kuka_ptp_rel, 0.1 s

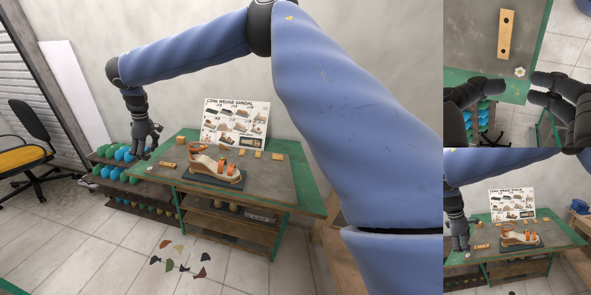R joints 125 -1 -113 86 -64 31 19, 771 220 106, 10 7 -99, -94 34 -7, 31, tips 0 -27 158, 15 26 160, -15 26 160. Torso joints 513. Base. Head -9 30. Camera 146 -16 474, 85 -14 -50, -16 -99 0

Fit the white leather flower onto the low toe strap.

PTP_REL {A1 -1.26, A2 -1.42, A3 -0.83, A4 -1.95, A5 -0.51, A6 1.12, A7 -0.98}
GRIP(30.4)
